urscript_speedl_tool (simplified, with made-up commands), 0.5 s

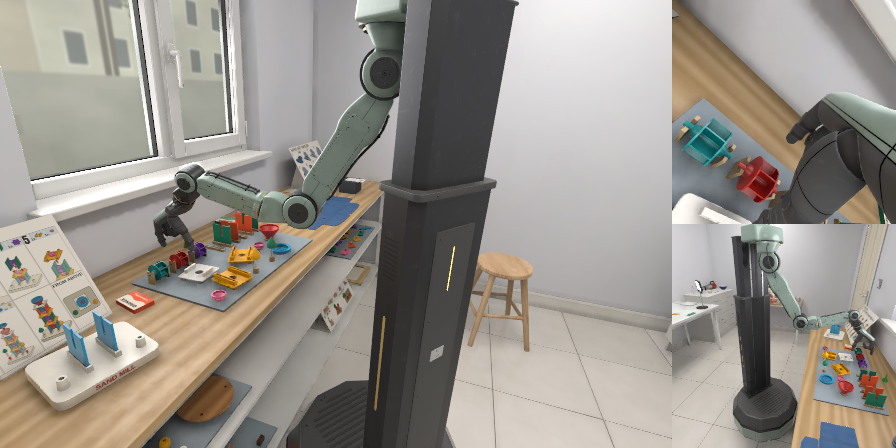R -504 497 1093, 12 98 12, -92 7 38, 72, tips 20 -6 148, 19 117 150, 8 53 90, -13 48 79. Base. Camera 595, 1 35 94, 100 -4 0

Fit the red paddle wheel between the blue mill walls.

speedl(in_tool([0.000, 0.000, 0.010, 0.00, 0.00, 0.00]), a=5)
rq_move(145)
set_thumb([0.000, 0.024, 0.000])
set_index([0.000, -0.021, 0.000])
set_middle([0.000, 0.000, 0.000])
set_ring([0.000, 0.000, 0.000])
set_base([0.000, 0.000, 0.000])
